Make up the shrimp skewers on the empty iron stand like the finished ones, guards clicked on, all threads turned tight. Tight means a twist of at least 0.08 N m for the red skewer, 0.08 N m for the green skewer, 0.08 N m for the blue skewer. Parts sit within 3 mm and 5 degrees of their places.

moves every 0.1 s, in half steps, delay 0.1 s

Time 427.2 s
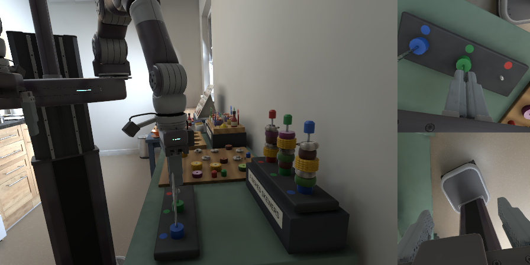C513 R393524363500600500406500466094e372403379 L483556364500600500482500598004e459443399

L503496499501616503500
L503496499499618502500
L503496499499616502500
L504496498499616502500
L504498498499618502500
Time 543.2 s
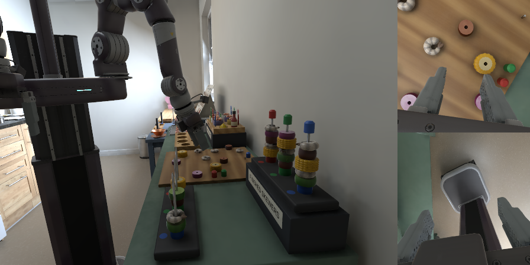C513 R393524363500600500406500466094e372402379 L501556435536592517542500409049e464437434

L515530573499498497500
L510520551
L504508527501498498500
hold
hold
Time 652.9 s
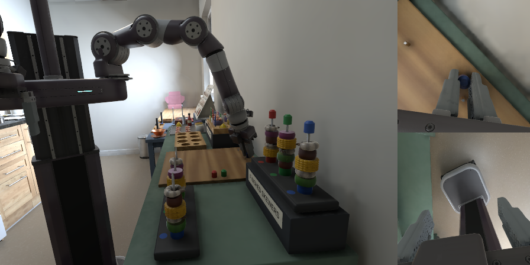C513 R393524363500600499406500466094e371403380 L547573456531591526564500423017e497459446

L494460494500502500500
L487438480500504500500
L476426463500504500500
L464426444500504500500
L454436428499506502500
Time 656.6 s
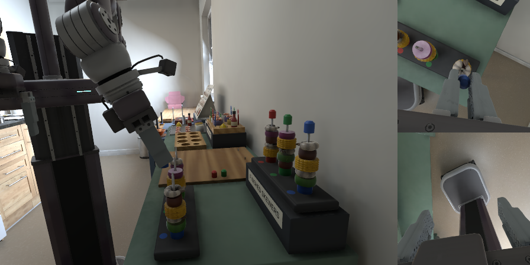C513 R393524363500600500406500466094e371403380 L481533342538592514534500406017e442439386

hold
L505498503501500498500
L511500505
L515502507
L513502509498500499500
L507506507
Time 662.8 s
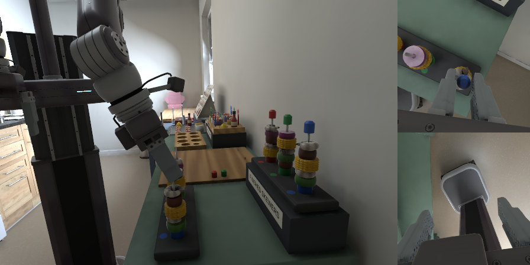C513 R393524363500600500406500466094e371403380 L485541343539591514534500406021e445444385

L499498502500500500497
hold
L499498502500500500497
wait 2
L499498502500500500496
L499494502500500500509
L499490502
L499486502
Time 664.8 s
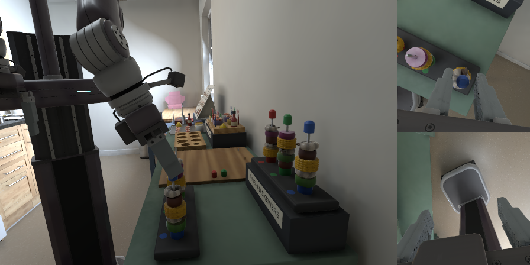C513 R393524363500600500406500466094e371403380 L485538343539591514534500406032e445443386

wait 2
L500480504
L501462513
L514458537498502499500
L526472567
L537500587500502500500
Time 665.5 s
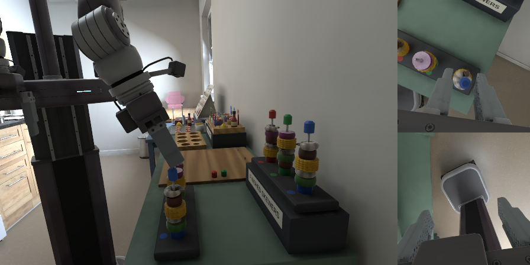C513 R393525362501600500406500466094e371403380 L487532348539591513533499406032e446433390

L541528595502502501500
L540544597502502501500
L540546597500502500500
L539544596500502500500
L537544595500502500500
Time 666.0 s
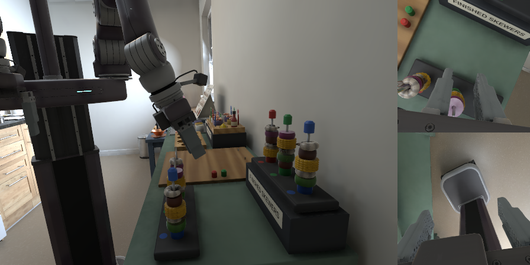C513 R393524363500600500406500466094e371403380 L498540369539591513531500405032e454431397

L537546595500504500500
L539546596
L540544594500502500500
L540546594500502500500
L537544590
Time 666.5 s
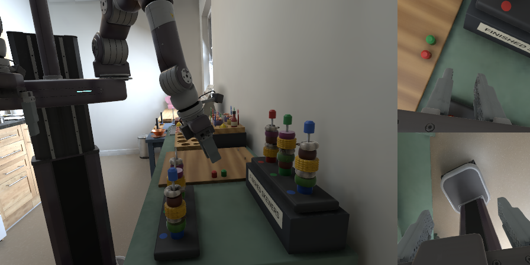C513 R393524363501600500406500466094e371403380 L509552394539591512529500404032e467436407

L534540584501502498500
L527530565
L519520545
L509508523
L503500507
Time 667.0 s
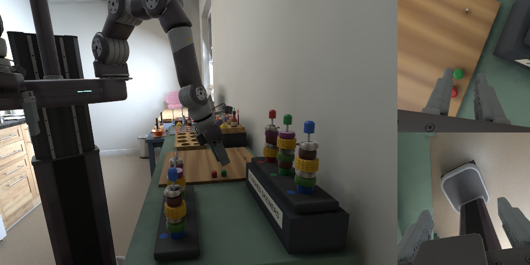C513 R393524363500600499406500466094e371403380 L517562413539591511528500404032e476444419

L500496500
hold
hold
hold
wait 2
L497498498
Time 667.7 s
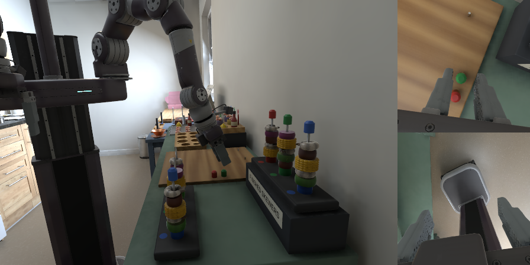C513 R393524363500600499406500466094e371403380 L518563414539591512528500404032e476445419

hold
L497496501
hold
L498506503
L498524503499502502500
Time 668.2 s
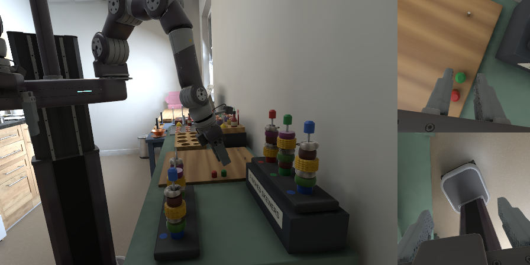C513 R393524363500600499406500466094e371403380 L518563413539591512528500404032e476445419

L498536503
L495540504
L496532502498500499500
L497522501
L497510501
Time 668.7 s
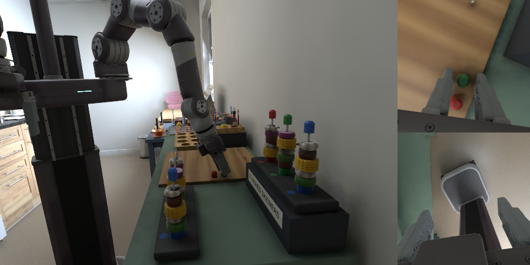C513 R393524363500600499406500466094e371403380 L518572414539592510527500404032e477454420

hold
hold
hold
L497498501500500500468
hold
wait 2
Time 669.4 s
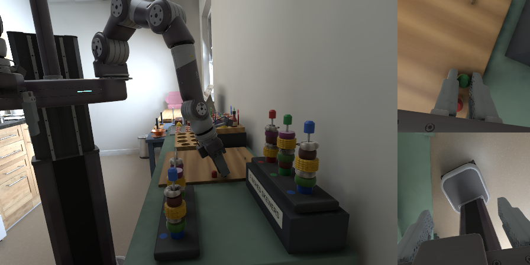C513 R393524363500600500406500466094e371403380 L518573414539592510527499404017e477454420

hold
hold
L495482497
L489462488503498499500
L478440472
L465424454500498500500
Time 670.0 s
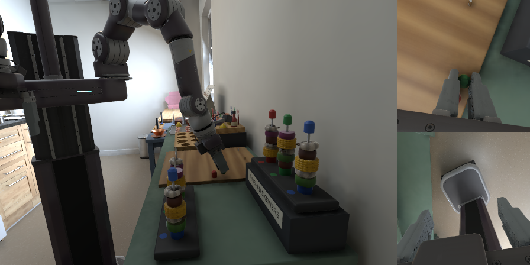C513 R393524363500600499406500466094e371403380 L517568412539591511528500404017e476451419

L457418442500498500500
L453420437500496500500
L451422431
L448424429500496500500
L445430427
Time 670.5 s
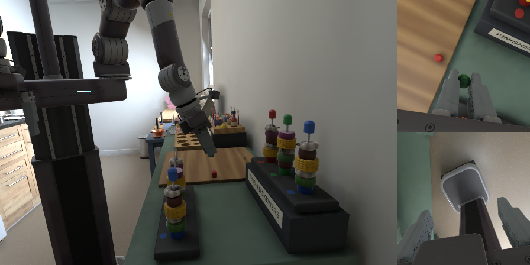C513 R393524363500600499406500466094e371403380 L505547396539591512530500405017e465433409

L442438423
L441446417502496501500
L439458416
L439474414499496502500
L439486416
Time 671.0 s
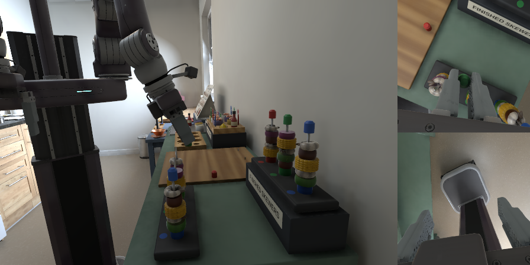C513 R393524363500600499406500466094e371403380 L488533373539591514533500406017e448423399

L451498436
L467504455
L483504478500498500500
L494502494
hold
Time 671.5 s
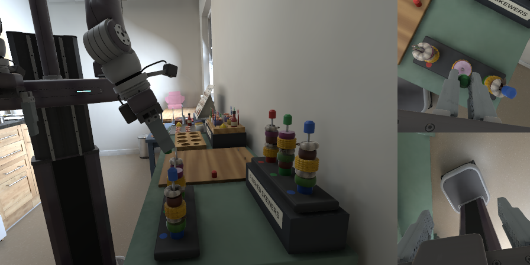C513 R393524363500600500406500466094e371403380 L480534362538591515534501406017e443427394

hold
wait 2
L505498503
L512500508497502501500
L515500510
L513502509
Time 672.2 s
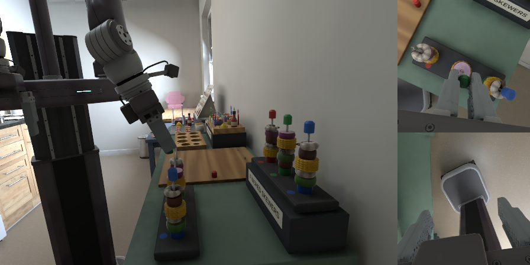C513 R393524363500600500406500466094e371403380 L481534363538591514534500406017e444426394

L507504507
L502506504
L501510503
L499512502
L499514502
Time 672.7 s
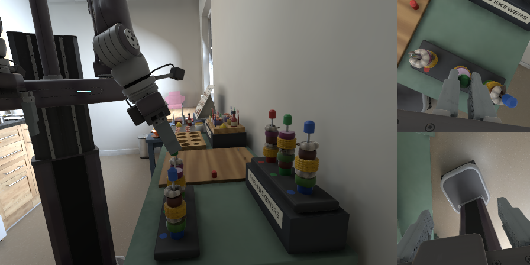C513 R393524363500600500406500466094e371403380 L484536364538592513533500406017e446428394

L499516502
L499514502
L499510502
L499506502
hold
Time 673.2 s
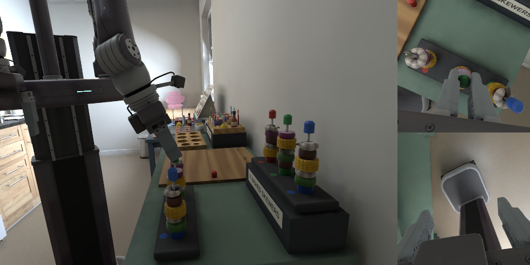C513 R393524363500600500406500466094e371403380 L484540364538592513533500406017e446430393

hold
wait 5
L498500503500500500511
hold
hold
hold
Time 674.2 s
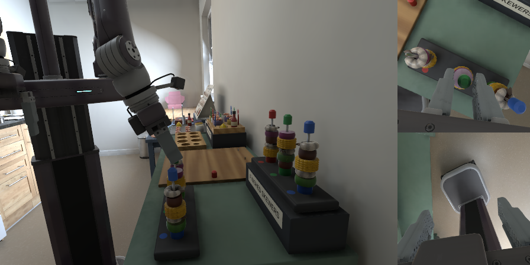C513 R393524363500600500406500466094e371403380 L484540364538592513533500406028e446431393

L503486502
L507466504
L508462505
L510478506
L510494506
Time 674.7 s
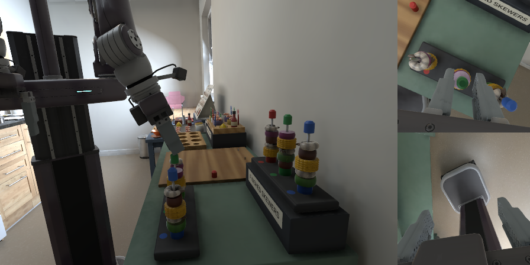C513 R393524363500600500406500466094e371403380 L485535365538592513533499406028e446427395

hold
hold
L499498502500500500472
hold
L499498502
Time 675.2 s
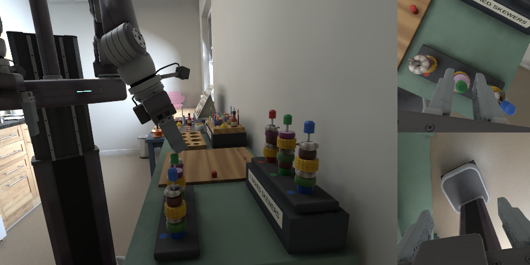C513 R393524363500600500406500466094e371403380 L486535365538592513533500406015e447427396

hold
L499500502
L499506502
L499514502
L499518502
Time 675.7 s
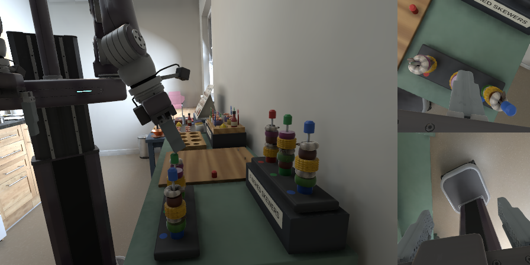C513 R393524363500600500406500466094e371403380 L486536365538592513533500406000e447427395

L498520503
L500526504
L501530503
L501532503502500501500
L501530503
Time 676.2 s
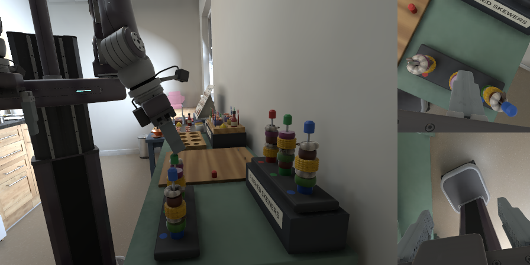C513 R392524363501600499406500466094e371403380 L486536365539591513534499406000e447429394

L501520503
L501508503
L499498502
L499492502500500500528
L499490502500500500500
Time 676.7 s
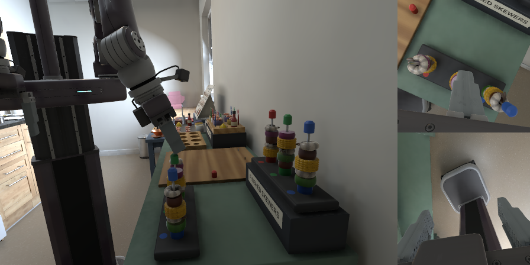C513 R393525362500600500406500466094e371403380 L486536365538591513534500406000e447428395

hold
hold
L496500502
L491508499
L488518497
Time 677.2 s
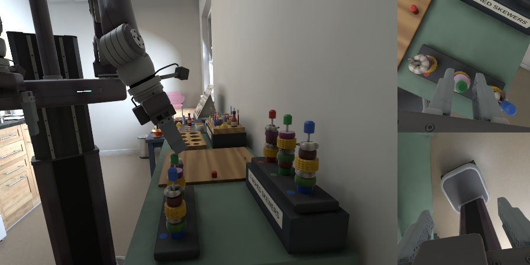C513 R393524363500600499406500466094e371403380 L486535365538591514534500406028e447427395

L487524499
L488524500
L493516500
hold
hold
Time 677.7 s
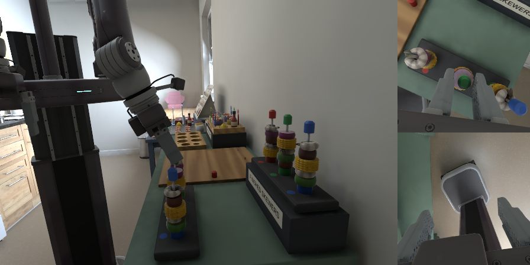C513 R393524363500600500406500466094e371403380 L484541364538591514534500406028e446431393

hold
L499498502500500500497
L499498502500500500496
hold
L499498502500500500497
hold
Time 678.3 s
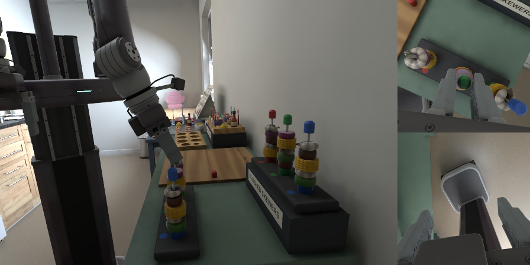C513 R393524363500600500406500466094e371403380 L484541364538591514534500406021e446431393

L499498502498500499497
hold
L499498502500500500497
hold
hold
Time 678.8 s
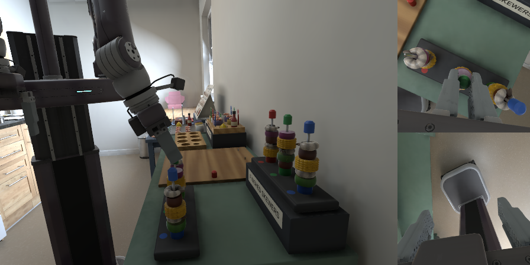C513 R393524363500600500406500466094e371403380 L484540364538591513534500406018e446431393

L498498503500500500496
L498494503500500500509
L499490502
L499486502
L496488502
L496492502
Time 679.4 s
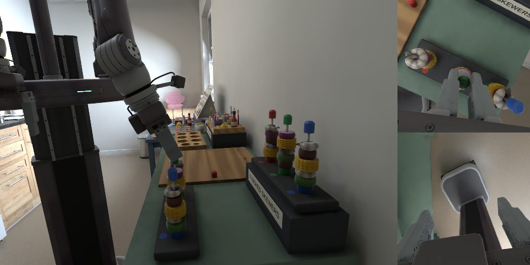C513 R393524363500600500406500466094e371403380 L484539364538591513534500406018e446430393

hold
L499496502
hold
L499496502500500500514
hold
hold
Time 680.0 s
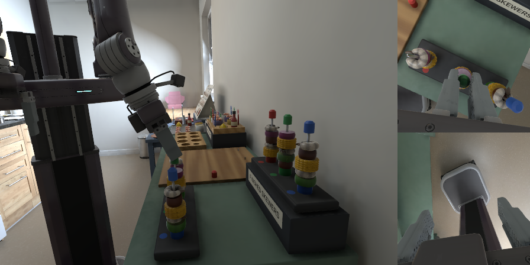C513 R393524363500600500406500466094e371403380 L484539364538591514534500406032e446430393

hold
hold
hold
L500484504
L502468508
L512464529
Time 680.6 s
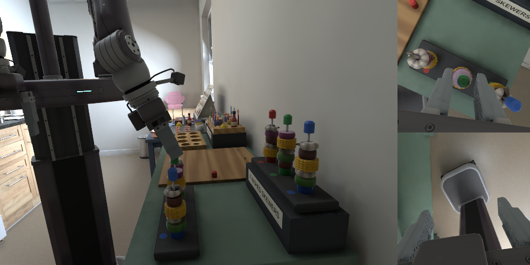C513 R393524363500600500406500466094e371403380 L484536364538591513533500406032e446427395

L525476554500498500500
L535506572500496500500
L538536579500496500500
L539552577500496500500
L539554577
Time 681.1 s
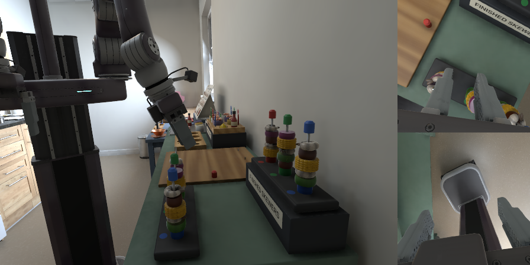C513 R393524363500600500406500466094e371403380 L492538379538591514536499407032e451425400

L536554577500498500500
L535554579500496500500
L536554577e549540527
L536556577500498500500e552542526
Re501500498 L533552571500498500500e545546533
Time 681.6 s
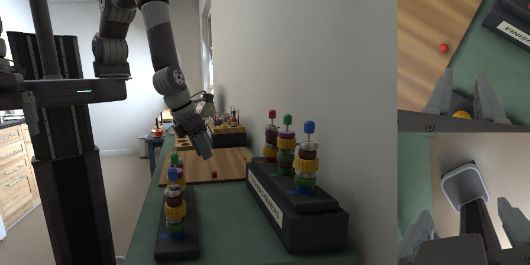C513 R393524363501600500406500466094e371403380 L503553399537592515538500407032e464434407

L532548565
L524536551499498497500
L515522536
L508510517
hold
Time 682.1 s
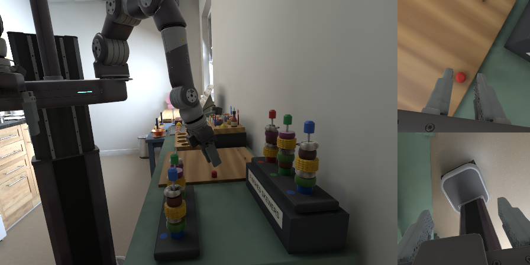C513 R393524363500600499406500466094e371403380 L510563413537592515539499408032e473443415

hold
hold
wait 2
L497496501
hold
hold
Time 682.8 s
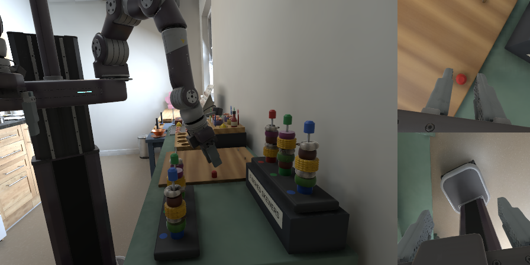C513 R393524363500600499406500466094e371403380 L510563413537591515539499408032e473444415

hold
L497514501502498501500
L494530501
L494538501
L496536502
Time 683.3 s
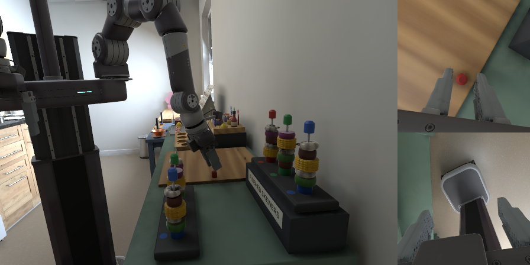C513 R393524363500600500406500466094e371403380 L510568413537592517540501408032e474449414

L497526501
L497516501
L497506501
hold
hold
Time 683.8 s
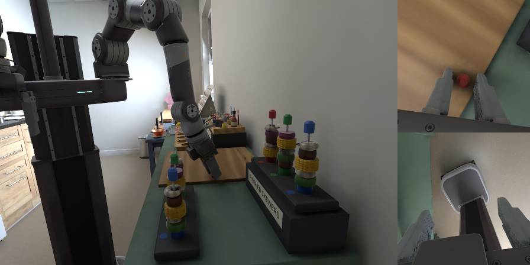C513 R393524363500600499406500466094e371403380 L510573413537591517540500408032e474453414

L498498499500500500468
hold
hold
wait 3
L499478502
L499456502498500499500
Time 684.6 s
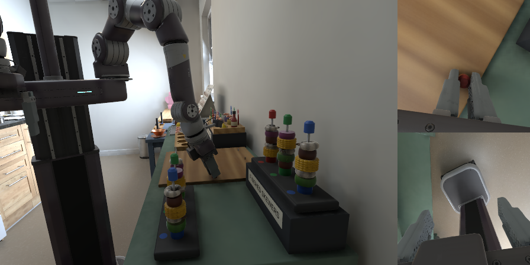C513 R393524363500600500406500466094e371403380 L510573412537592517540501408017e475453414

L494428498
L489408495
L480396483500502500500
L471396472
L455406459502502501500
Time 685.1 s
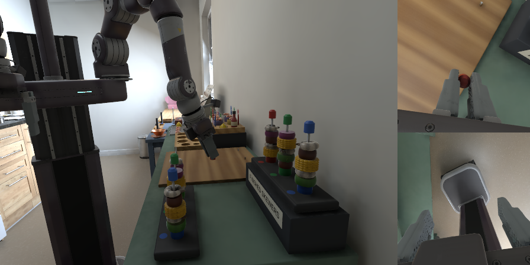C513 R393524363500600500406500466094e371403380 L508554411538591515539499408017e470435415

L443418447502504501500
L431438437
L424458430500504500500
L420476428500504500500
L425486431500504500500
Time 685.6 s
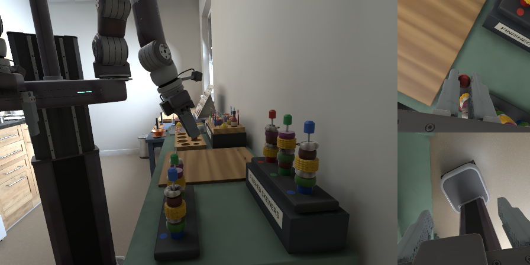C513 R393524363500600499406500466094e371403380 L493535397538591514536499407017e454419410

L440494445
L458498461501502503500
L477500480499502502500
hold
L497500501
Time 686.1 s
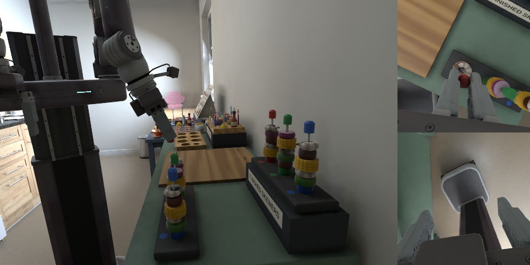C513 R393524363500600500406500466094e371403380 L479533384538591514534500406017e444418403

hold
L499498502
L505500503
L511500505502500501500
L515500507
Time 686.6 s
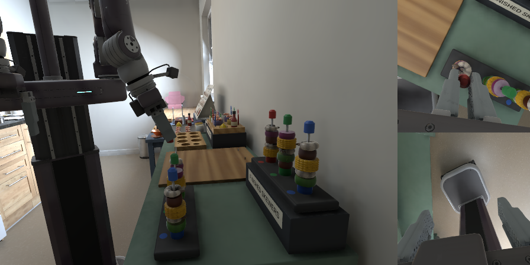C513 R393524363500600500406500466094e371403380 L480534384538591514534500406017e445419403

L515502507
L508506505
L503508502
L499510502
L499514502
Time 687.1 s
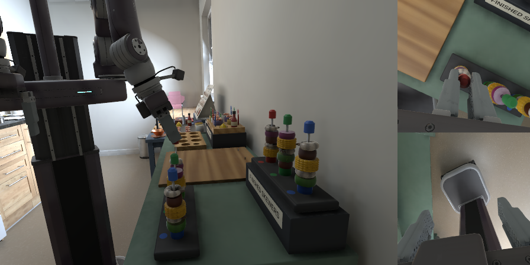C513 R393524363500600500406500466094e371403380 L482535385538592514534501406017e447420403

L499516502
L499516502
L499514502
L499510502
hold
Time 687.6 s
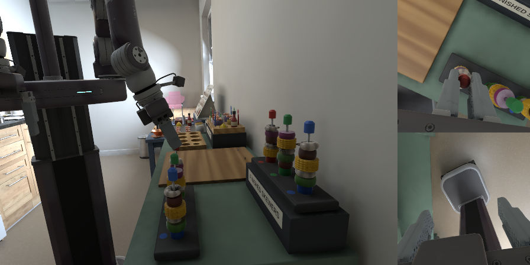C513 R393524363500600500406500466094e371403380 L482540385538591514534501406017e448424401

L499500502
L499500502
hold
L499500502500500500511
hold
hold
